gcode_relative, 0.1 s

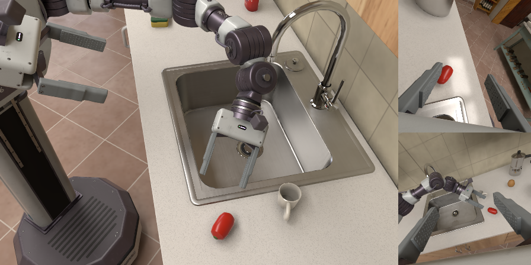R 485 -31 439, 64 63 -44, 67 -73 -7, 104. L 670 71 151, 15 -82 -55, -90 -34 27, 80. Camera 856 -317 808, -35 54 -76, 84 54 0

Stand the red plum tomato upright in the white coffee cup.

T2 G91 G1 X7.9 Y2.0 Z-18.7 A1.1 B-2.4 C-3.1 S79.5
